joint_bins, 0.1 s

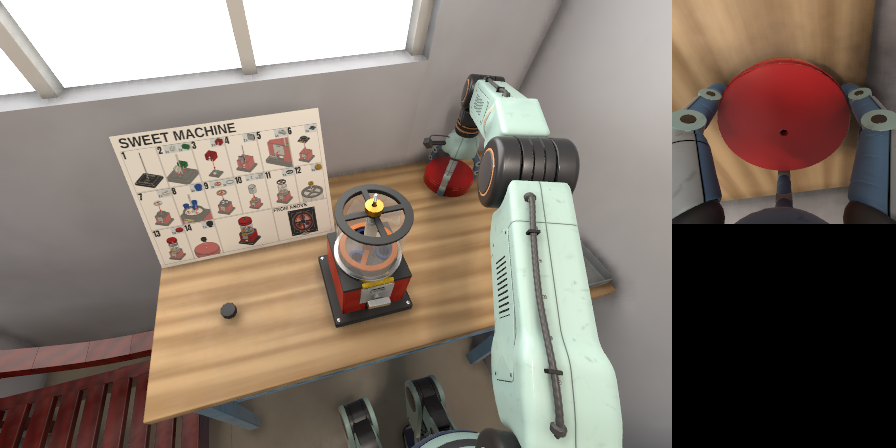R joints 27 56 39 6 74 17, 596 -311 21, 0 0 -100, 70 -71 0, 131, tips 0 -74 147, 64 37 147, -63 37 147. Torso joints 117. Base. Camera 63 189 619, 59 -17 -79, -28 -96 0

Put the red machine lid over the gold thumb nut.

128 122 133 128 128 125 208 128 128 128 128 128 128 128 128 128 128 128 128 128
